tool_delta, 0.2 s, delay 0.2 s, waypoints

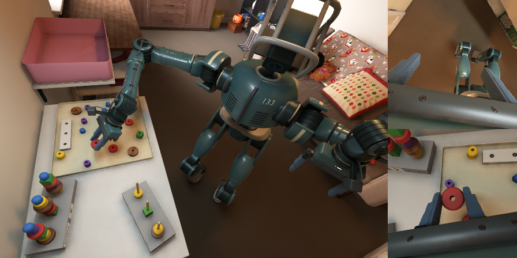R -274 662 433, -55 77 -34, -53 0 85, 38. L 438 458 245, 0 100 0, -81 0 58, 110. Base. Camera 778, 13 76 64, 98 -17 0

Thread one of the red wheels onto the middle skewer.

R498412459498499502463 L499499500 B500500500
